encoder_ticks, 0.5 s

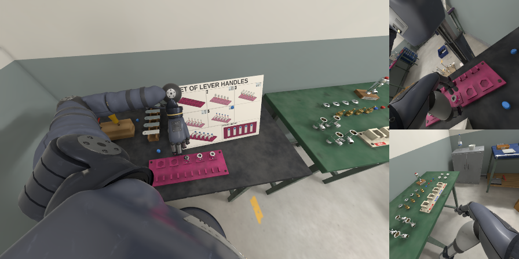R joints 52 62 -13 56 72 -71 37, 617 -613 1127, 38 57 -73, 70 -69 -17, 96, tips 15 -12 123, 21 106 124, 4 106 125, -13 107 122, -28 104 102. L joints 31 71 -40 123 110 -92 -88, 299 267 975, -1 0 -100, 68 73 0, 34, tips 15 -22 125, 24 -71 126, 6 -71 125, -10 -40 66, -21 -39 59. Torso joints 754. Base. Head 35 52. Camera 112 43 1458, 50 35 -79, 57 -82 0
2639,2757,1906,2687,2862,1240,2464,96,15,-12,123,21,106,124,4,106,125,-13,107,122,-28,104,102,2406,2860,1589,3448,3300,1004,1050,34,15,-22,125,24,-71,126,6,-71,125,-10,-40,66,-21,-39,59,754,0,0,2048,2446,2641

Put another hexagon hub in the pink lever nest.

2638,2756,1905,2690,2860,1241,2467,96,15,-12,123,21,106,124,4,106,125,-13,107,122,-28,104,102,2404,2862,1590,3447,3301,1005,1047,34,15,-23,125,24,-72,126,6,-71,125,-10,-40,66,-21,-39,59,754,0,0,2097,2446,2641
